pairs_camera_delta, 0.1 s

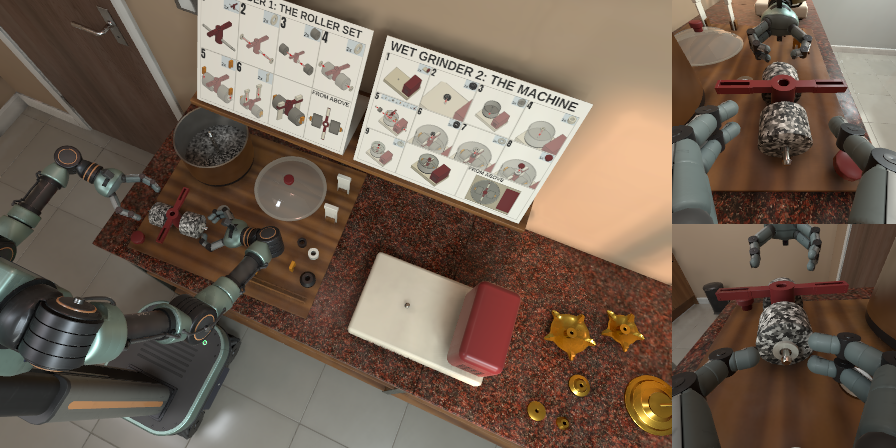R -398 9 1319, -90 -18 39, 33 -87 36, 41, tips 0 -30 130, 12 29 131, -12 29 131. L -581 -68 1310, 82 50 28, -39 85 -35, 88, tips 0 53 146, 12 -52 147, -12 -52 147. Base. Camera 1300, 0 -38 -92

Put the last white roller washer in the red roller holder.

R: position x=+2 y=-5 z=-17 rotation rx=+0.0 ry=-0.2 rz=+0.1 grip=+1 thumb thumb_x=+0 thumb_y=+0 thumb_z=+0 index index_x=+0 index_y=+1 index_z=+0 middle middle_x=+0 middle_y=+1 middle_z=+0 | L: position x=+0 y=+0 z=+0 grip=+1 thumb thumb_x=+0 thumb_y=+0 thumb_z=+0 index index_x=+0 index_y=+0 index_z=+0 middle middle_x=+0 middle_y=+0 middle_z=+0 | base forward=+0 left=+0 turn_left=+0.0
